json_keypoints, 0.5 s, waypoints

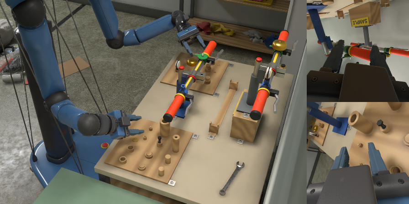R 519 -262 85, 43 75 -50, 51 -66 -55, 42. L 570 253 125, 69 -69 -23, 72 61 34, 55. Base. Camera 1016 -1218 1088, -32 70 -64, 91 40 -1
{"right": {"points": [467.0, -351.8, 145.2, 503.4, -241.4, 102.4, 534.7, -282.3, 68.1]}, "left": {"points": [487.0, 334.9, 152.7, 596.7, 275.3, 137.6, 542.7, 229.7, 112.1]}, "base": [0.0, 0.0, 0.000]}

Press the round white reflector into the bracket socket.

{"right": {"points": [467.6, -352.4, 145.4, 503.5, -241.8, 102.5, 534.9, -282.7, 68.3]}, "left": {"points": [468.2, 311.8, 171.1, 571.9, 248.6, 138.6, 522.1, 239.8, 83.2]}, "base": [0.0, -0.2, 0.000]}
